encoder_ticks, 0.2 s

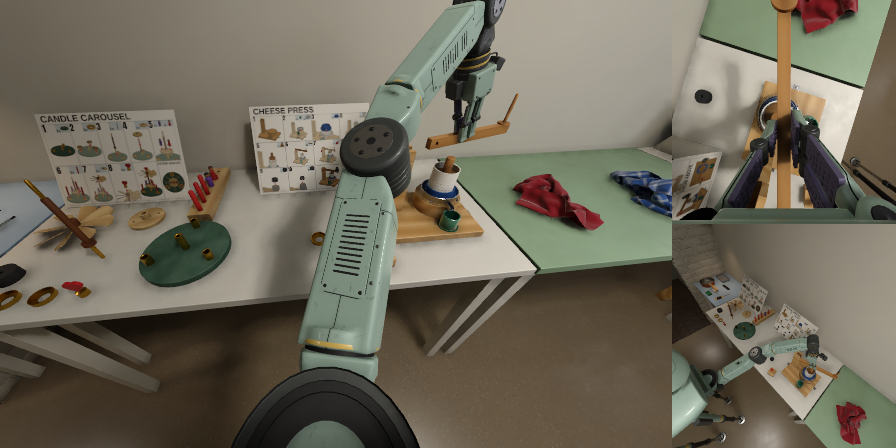R joints 12 113 72 34 82 102 20, 789 -392 278, 8 -30 -95, -95 -31 2, 15. Torso joints 587. Base. Head -6 43. Camera 239 -9 501, 72 -7 -69, -10 -99 0
2185,3338,2872,2435,2986,3214,2271,15,587,0,0,2048,1982,2542

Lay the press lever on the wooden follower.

2254,3335,2902,2287,3013,3200,2387,8,587,0,0,2048,1982,2542
